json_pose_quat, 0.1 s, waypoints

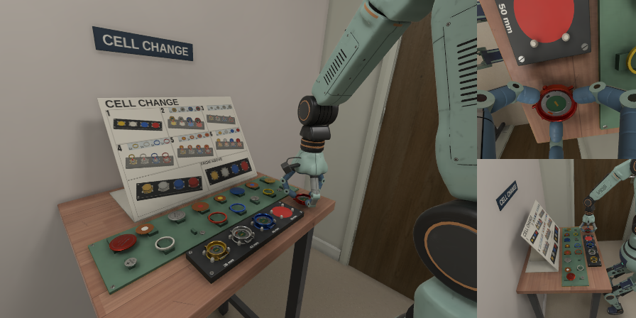R 287 -138 877, 1 -1 -100, 76 -65 1, 45, tips 0 -31 133, 27 15 134, -27 15 134. Base. Camera 27 396 1179, 67 -67 -31, -70 -71 3
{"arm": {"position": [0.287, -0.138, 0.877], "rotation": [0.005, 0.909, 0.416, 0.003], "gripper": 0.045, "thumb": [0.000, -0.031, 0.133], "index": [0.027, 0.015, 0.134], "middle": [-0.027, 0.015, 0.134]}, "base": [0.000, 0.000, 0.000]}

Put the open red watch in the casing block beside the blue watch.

{"arm": {"position": [0.287, -0.131, 0.907], "rotation": [0.002, 0.761, 0.648, 0.002], "gripper": 0.030, "thumb": [0.000, -0.025, 0.132], "index": [0.019, 0.011, 0.130], "middle": [-0.019, 0.011, 0.130]}, "base": [0.001, 0.000, 0.000]}
